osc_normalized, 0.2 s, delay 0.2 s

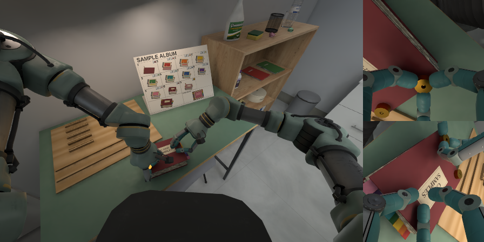R 427 44 64, -33 70 -64, 64 66 39, 16, tips 0 -16 146, 14 8 147, -14 8 147. L 338 139 47, 0 0 -100, -97 -26 0, 17, tips 0 17 131, 14 -8 131, -14 -8 131. Base. Camera 105 4 560, 68 4 -73, 5 -100 0

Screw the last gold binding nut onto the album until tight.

[0.000, 0.000, 0.000, 0.000, 0.000, 0.000, 0.68, 0.000, 0.000, 0.000, 0.000, 0.000, 0.000, 0.000, 0.000, 0.000, 0.001, 0.000, -0.004, -0.014, -0.005, -0.633, 0.98, 0.000, 0.018, 0.007, 0.026, -0.023, 0.024, -0.030, -0.008, 0.019, 0.000, 0.000, 0.000]
